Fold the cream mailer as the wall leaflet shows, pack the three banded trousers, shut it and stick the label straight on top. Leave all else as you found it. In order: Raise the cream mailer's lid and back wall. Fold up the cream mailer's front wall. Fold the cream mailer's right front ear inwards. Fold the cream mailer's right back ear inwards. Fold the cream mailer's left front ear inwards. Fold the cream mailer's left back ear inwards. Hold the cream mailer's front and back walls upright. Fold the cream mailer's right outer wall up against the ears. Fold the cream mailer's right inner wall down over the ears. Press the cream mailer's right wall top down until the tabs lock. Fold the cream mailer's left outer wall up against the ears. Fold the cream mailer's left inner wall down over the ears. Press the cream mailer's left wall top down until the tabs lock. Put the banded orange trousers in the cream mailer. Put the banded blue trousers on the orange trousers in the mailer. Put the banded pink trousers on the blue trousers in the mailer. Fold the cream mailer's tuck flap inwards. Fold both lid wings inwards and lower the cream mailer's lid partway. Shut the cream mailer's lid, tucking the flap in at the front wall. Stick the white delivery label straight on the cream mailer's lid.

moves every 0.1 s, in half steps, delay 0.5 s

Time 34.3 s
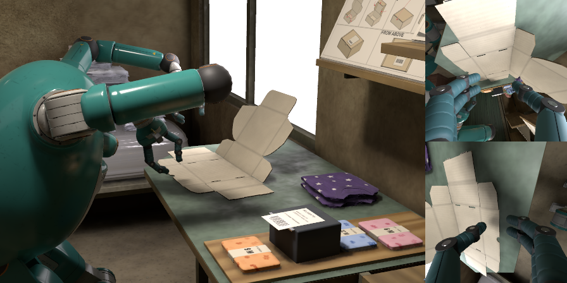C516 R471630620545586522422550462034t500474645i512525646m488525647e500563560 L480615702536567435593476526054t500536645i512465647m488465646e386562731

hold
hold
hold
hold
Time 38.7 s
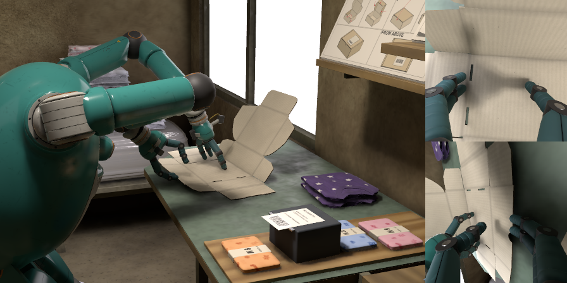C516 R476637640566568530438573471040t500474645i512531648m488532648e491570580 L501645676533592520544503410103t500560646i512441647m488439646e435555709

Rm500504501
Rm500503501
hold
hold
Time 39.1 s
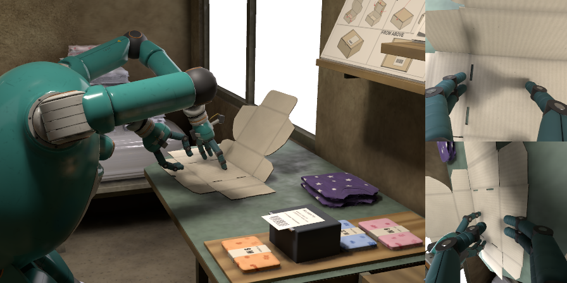C516 R479632642566569530437572471029t500474645i512520645m488520646e492566577 L501645676533592520545504411103t500560646i512441647m488440647e435555709

R502500502
R504500501
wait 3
R482518491491498518500
R464536480484498534500 Lm500502500
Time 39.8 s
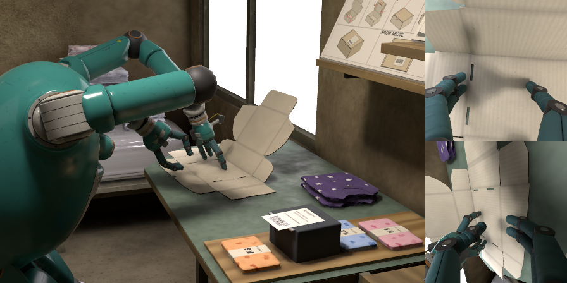C516 R479632642566569530437572471033t500474645i512524647m488524647e492566577 L501645676533592520544504411104t500561646i512441647m488440647e435555709

R470540483487498527500 Lt500505499
R484538493492498514500
R498534500497500507500
R507528503500500502500
R516516507502500498500
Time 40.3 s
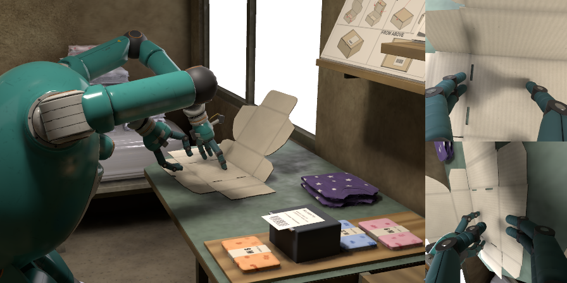C516 R476635640559576527431565468033t500474645i512525647m488525647e494568576 L501645676533592520544504411104t500561646i512441647m488440647e435555709

R527510511503500493500 Lm500502501
R531508512504500491500i500504501m500504501 Lt500504499
R529508511504500491500i500505501m500505501
R524510510i500505502m500505502 Lt500503500m500503502
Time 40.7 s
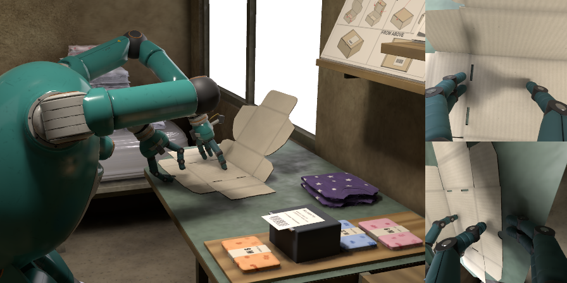C516 R473643639551583524425556465032t500474645i512524646m488524646e494573575 L501645676533592520544504410104t500562645i512441647m488440646e435555709

R522512508i500504502m500504502
R522514506501502496500 Lt500502500
R520514506i500502502
R518514507502502498500m500502502 Lt500501500
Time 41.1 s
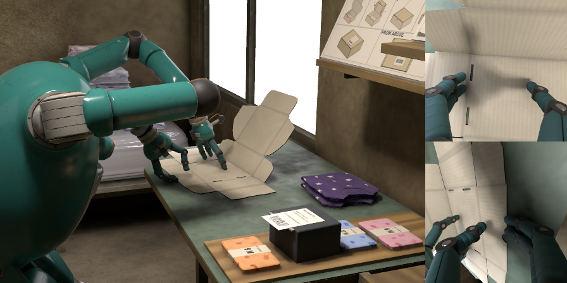C516 R476643640554580526427559465032t500474645i512523645m488523646e494573575 L501645676533592520544504410105t500562645i512441647m488440646e436555709

R511512502496502509500i500501503e503498495
R502510498490502522500
R500510498487500527500m500503502
R504512501487500527500 Lt500500501m500504501
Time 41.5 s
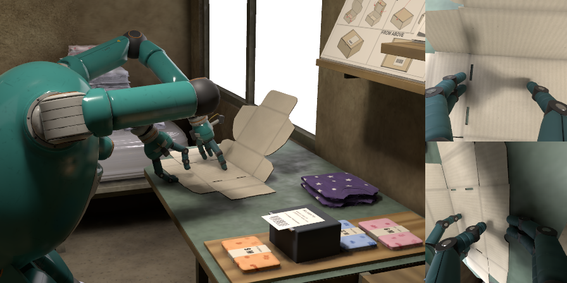C516 R477642641554580526428560465034t500474645i512526646m488526646e494573575 L501645676533592521544504410106t500563645i512441647m488440647e436555709

R516512507491500516500i500506502m500505502
R527512511498500502500i500508502m500506502
R522510510508500486500m500506502
R515512505513502473500i500505501 Lt500499500
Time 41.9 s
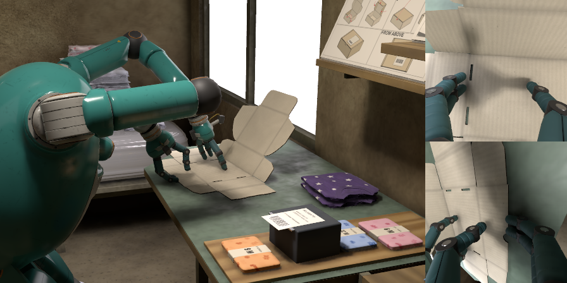C516 R476643640542588520420547462031t500474645i512522647m488523646e496572572 L501645676533592520544504410106t500563645i512441647m488439647e436555709

R511512502516502464500
R508510500517500462500i500501501m500501501
R511504502516500466500m500500501 Lm500505500
R513500502513502473500i500500501e486496523 Lt500499500
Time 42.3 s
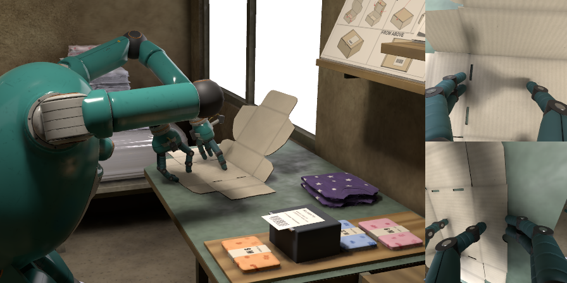C516 R478643641536592517417540461035t500474645i512526647m488526647e496572571 L501645676533592520544504410105t500562646i512441647m488439647e435555709

R513496504510502478500i500498501m500498501
R511490504509502482500i500496500m500496500 Lt500498501m500506501
R511486504508502486500i500494499m500494499 L494520501501502504500
R511480504504502489500i500492498m500491498
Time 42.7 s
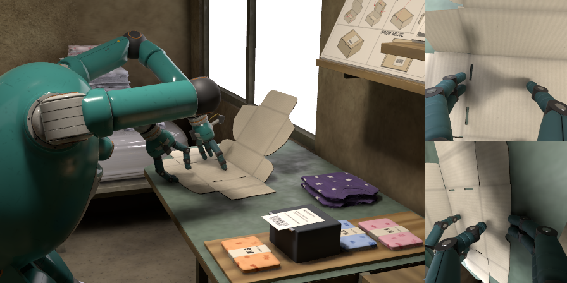C516 R477642641555579527429562465037t500474645i512528647m488528647e494572576 L501645676533592520544504410105t500562645i512441647m488439647e436555709

R515476505i500490498m500490498 Lt500497501m500506502
R518476507i500489498m500488498
R520476508502500500500i500490498m500488497 Lm500506502
R520476510499500504500i500499500m500484497 Lm500507502
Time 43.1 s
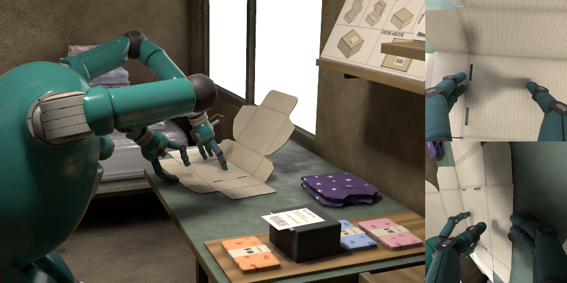C516 R477640640564570531437571470041t500474645i512532648m488532649e492571579 L502645676533592520544504410106t500562645i512441647m488439646e435555709

R516486507i500502500m500487497
R505496503m500501500 Lt500496500
Ri500502500m500505501
Lm500508502
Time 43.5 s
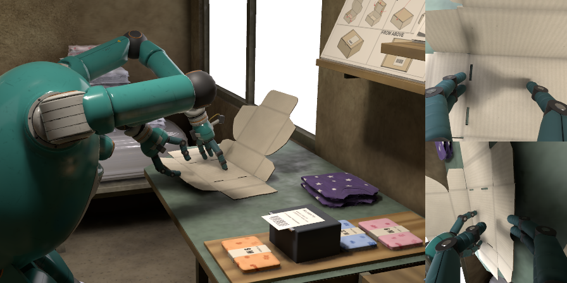C516 R478635641566568531438573470037t500474645i512524647m488534648e492568577 L502645676533592520544504410105t500562645i512441647m488439646e435555709

R498504498498500502500 Lt500496501
R486516490491500518500 L494524503
R474530483484498536500e515510475 L494526501e505516503
R479536484483498538500 Lt500495501m500509502
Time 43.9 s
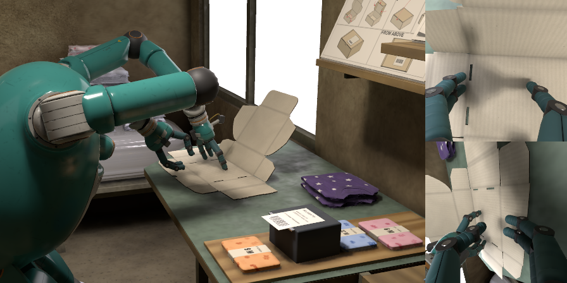C516 R480632642565570531437572470031t500474645i512524646m488521646e493566576 L502645676533592520544504410105t500562645i512441647m488439646e436555709

R488538492486498531500
R498532500492500520500 Lt500496502
R509524504496500509500
R520514510 Lt500496502m500511503
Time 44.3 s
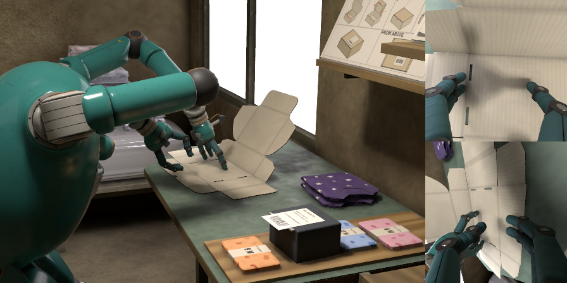C516 R477635640558577528431564467033t500474645i512525646m488524646e494568574 L502645675533592520544504410105t500562645i512441647m488439646e436556709

R527506513498500502500
R529502515 L494528503
R527502515 Lm500511502
R523504512 Lt500496501m500512502
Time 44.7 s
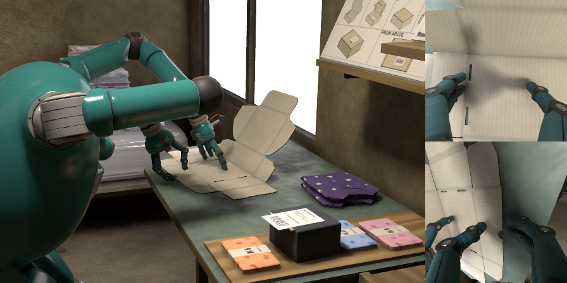C516 R475642638542588521420547461033t500474645i512525646m488525646e496572571 L502645675533592520544504410105t500561645i512441647m488438646e435556709

Li500501500m500505501
Ri500494500m500495500 Lt500492501i500505501m500506501
R516508507i500493500m500493500 Lt500489501i500508501m500508501
R516508507503502495500i500492500 Li500506501
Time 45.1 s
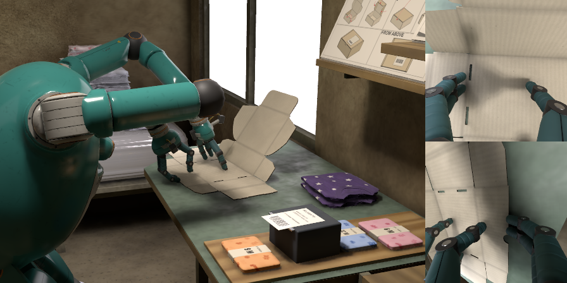C516 R479643640540590519420544460036t500474645i512527646m488527646e497572570 L502645675533592520544504410105t500561646i512441647m488438647e435556709

R518506509508502486500i500491500m500491500 Lt500492501i500502500m500508502
R520504510510502478500i500490500m500490500 Lt500495501i500498500m500508502
R518504511513502473500i500488499m500489499 Lt500497500i500497499m500507501
R516504507515502471500i500488499m500488499 Lt500499500i500496499m500506501
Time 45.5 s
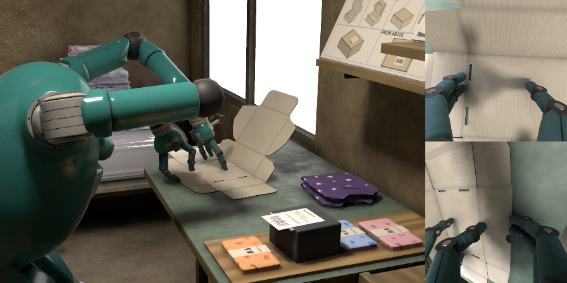C516 R480643641539590519419543460039t500474645i512530647m488530647e497572570 L502645675534592520544503410103t500560646i512443647m488437646e435556709

R516502507515502473500i500487498m500487498
R514500508515502473500i500487498m500487498 Lt500500501
R514496508514502475500i500487498m500487498e490496520 Li500498500
R512492508512502477500i500487498m500487498e486492523 Lt500501500m500505501
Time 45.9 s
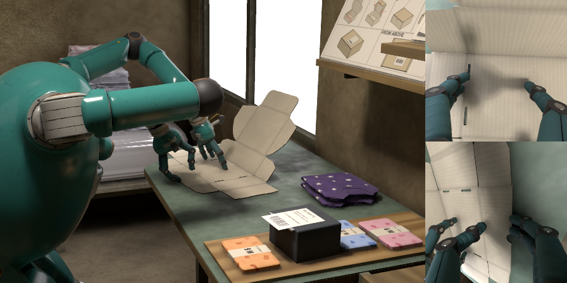C516 R480642641546586522423551461039t500474645i512530647m488530647e496572571 L502645675534592520544503410100t500558646i512446648m488436646e435556709

R512488508510502480500i500487497m500486497
R509484506510502486500i500487497 Li500499500
R512482508506502491500m500486497
R512480510
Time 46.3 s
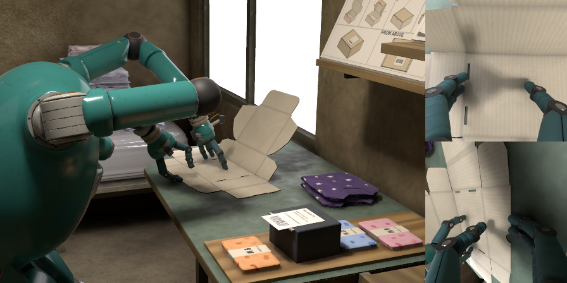C516 R479641641559575529433566466036t500474645i512528647m488528647e494572575 L502645676534592520544503410102t500559646i512443647m488436646e435556710

R514478510504502497500
R516478509502502500500i500494498m500490498
R511482506499500504500i500506501m500504501
R509480506497500507500i500509502m500509502 Lt500501501
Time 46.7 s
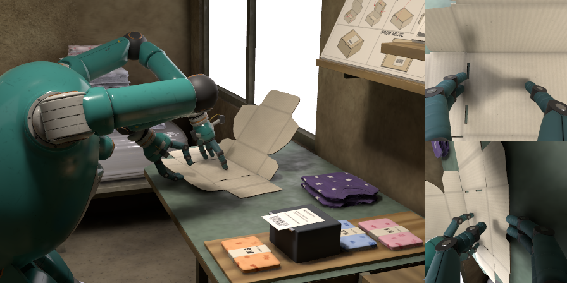C516 R479639640566568532440574469033t500474645i512524647m488525647e493570577 L502646676534592520544503410103t500559645i512442647m488436645e435556709

R507488503m500510502
Ri500505501
Lm500504501
hold
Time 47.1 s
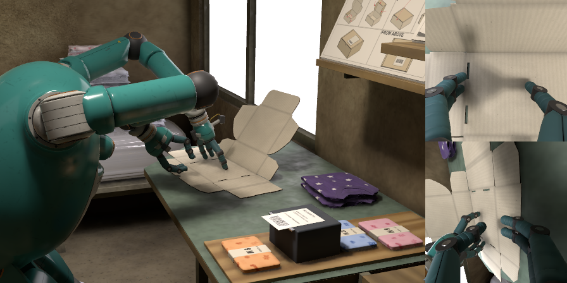C516 R481634642567567532440574470023t500474645i512515645m488514645e494568576 L502646676534592520544503410104t500560645i512441647m488436645e435556709

R498500498 L490522500
R471496485 L490498500501494506500
R441490469e488494521 L489466498501488506500
R432488462e481482528 L490430500502490502500
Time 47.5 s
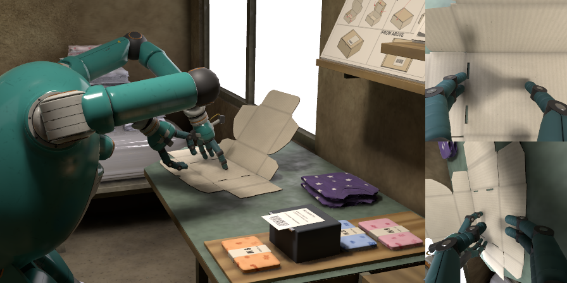C516 R482632642565569532438572470033t500474645i512524647m488524647e494566575 L502646676534592520544503410104t500560646i512441647m488437645e435556710

R441490467e481482528 L482414501i500499500
R466496482e487492519 L474426501
L470446502
L482470501
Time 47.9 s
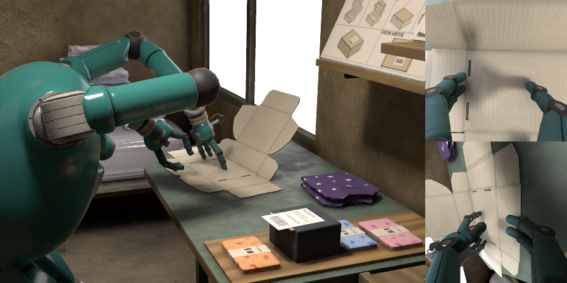C516 R476631639565569532438572469033t500474645i512525647m488525647e493566577 L501643676531593521548504412103t500561646i512441647m488440646e434554709

hold
L500502500
R500502500
hold
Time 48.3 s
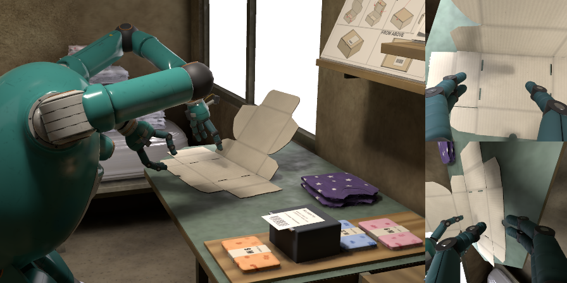C516 R467629634565569532438572470033t500474645i512525647m488525647e490564581 L496626676531593522549504413103t500561646i512441647m488440646e427548712

hold
hold
R498502498
hold
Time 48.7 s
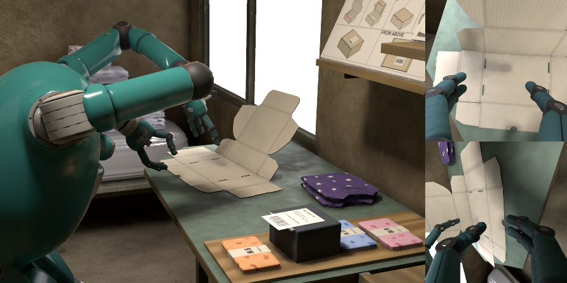C516 R468630634565569532438572470033t500474645i512525647m488525647e490564581 L495625676531593522549505413103t500561646i512441647m488440646e426548712

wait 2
B500502505
B499505519
B497508535
B496511544
B497510541
B498506526
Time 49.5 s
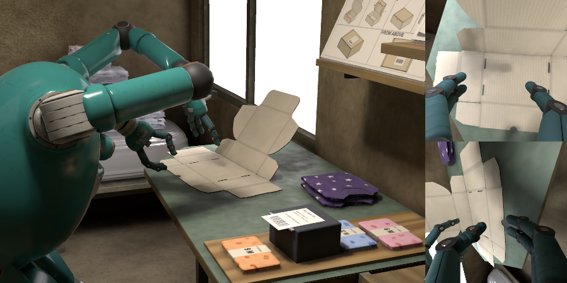C516 R467630634565569532438572470033t500474645i512525647m488525647e490564582 L495625676531593522549505413103t500561646i512441647m488440646e426548713

hold
hold
hold
hold
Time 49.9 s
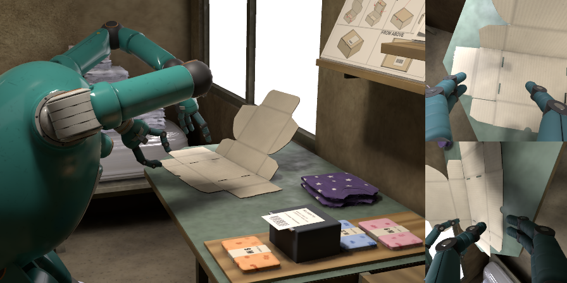C516 R460630646561569538441572463033t500474645i512525647m488525647e488564597 L483625691528593525558504419103t500561646i512441647m488440646e409548720

hold
hold
hold
L500500500
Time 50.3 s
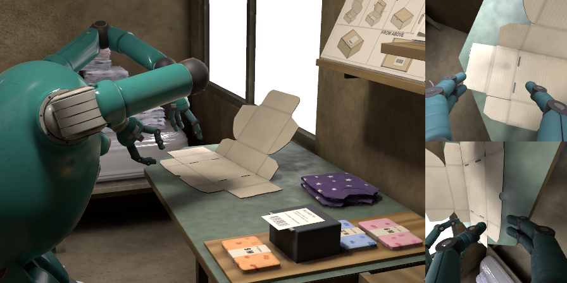C516 R458630648560569540442572461033t500474645i512525647m488525647e487564599 L480625694527593526561505421103t500561646i512441647m488440646e406548720

L498500502
L499498504500498500500
L497496507500496500500
L496494511500496500500e492490500
L495494515500494500500e491486498
